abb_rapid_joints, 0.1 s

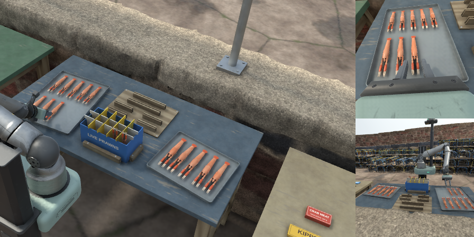R joints -97 62 -45 124 28 -18 44, 421 357 61, 76 9 -65, 12 -99 0, 36. Torso joints 581. Base. Camera -639 -761 1401, 69 27 -67, 45 -88 11
MoveAbsJ [-97.2,62.1,-44.8,123.6,27.6,-17.6,44.3], vmax, fine, tool0;
g_MoveTo 35.6;
Set_torso [581.3];
Set_base [0.0,0.0,0.0];

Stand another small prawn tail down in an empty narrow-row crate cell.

MoveAbsJ [-96.8,63.2,-44.1,123.0,27.9,-18.1,44.6], vmax, fine, tool0;
Set_base [0.0,0.1,0.0];
